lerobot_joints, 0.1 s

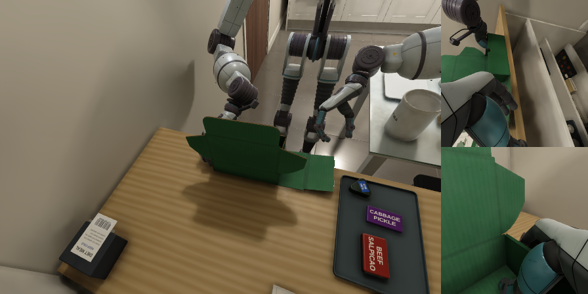R joints 14 30 -29 110 -19 -66 103, 660 -228 862, 55 23 -80, 61 -77 20, 44, tips 31 29 152, 29 93 155, 6 93 154. L joints 51 56 -96 133 -18 -63 27, 458 137 881, 65 34 -68, -47 88 0, 60, tips 22 -18 153, 30 -99 154, 6 -98 154. Torso joints 568. Base. Camera 1033 13 1500, -52 -32 -79, -37 92 -13
{"right_j1.pos": 13.8, "right_j2.pos": 30.5, "right_j3.pos": -29.0, "right_j4.pos": 109.7, "right_j5.pos": -18.8, "right_j6.pos": -65.9, "right_j7.pos": 102.5, "right_grip.pos": 37, "right_thumb_x.pos": 31.2, "right_thumb_y.pos": 28.5, "right_thumb_z.pos": 152.0, "right_index_x.pos": 29.3, "right_index_y.pos": 92.9, "right_index_z.pos": 155.2, "right_middle_x.pos": 6.0, "right_middle_y.pos": 93.2, "right_middle_z.pos": 154.1, "left_j1.pos": 51.3, "left_j2.pos": 56.4, "left_j3.pos": -95.9, "left_j4.pos": 133.3, "left_j5.pos": -18.1, "left_j6.pos": -63.3, "left_j7.pos": 26.6, "left_grip.pos": 51, "left_thumb_x.pos": 21.7, "left_thumb_y.pos": -17.6, "left_thumb_z.pos": 153.3, "left_index_x.pos": 30.0, "left_index_y.pos": -98.6, "left_index_z.pos": 154.2, "left_middle_x.pos": 6.1, "left_middle_y.pos": -98.1, "left_middle_z.pos": 154.3, "t1.pos": 568.4, "forward.pos": 0.0, "left.pos": 0.0, "turn_left.pos": 0.0}

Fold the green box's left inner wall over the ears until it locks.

{"right_j1.pos": 14.1, "right_j2.pos": 29.7, "right_j3.pos": -29.7, "right_j4.pos": 108.1, "right_j5.pos": -20.8, "right_j6.pos": -65.7, "right_j7.pos": 102.8, "right_grip.pos": 42, "right_thumb_x.pos": 21.1, "right_thumb_y.pos": 22.3, "right_thumb_z.pos": 152.7, "right_index_x.pos": 29.3, "right_index_y.pos": 91.8, "right_index_z.pos": 155.1, "right_middle_x.pos": 5.8, "right_middle_y.pos": 93.0, "right_middle_z.pos": 154.9, "left_j1.pos": 51.6, "left_j2.pos": 56.3, "left_j3.pos": -95.8, "left_j4.pos": 133.2, "left_j5.pos": -17.7, "left_j6.pos": -63.4, "left_j7.pos": 26.3, "left_grip.pos": 51, "left_thumb_x.pos": 21.7, "left_thumb_y.pos": -17.3, "left_thumb_z.pos": 153.4, "left_index_x.pos": 30.4, "left_index_y.pos": -99.2, "left_index_z.pos": 154.6, "left_middle_x.pos": 5.2, "left_middle_y.pos": -98.5, "left_middle_z.pos": 154.8, "t1.pos": 567.3, "forward.pos": 0.0, "left.pos": 0.0, "turn_left.pos": 0.0}
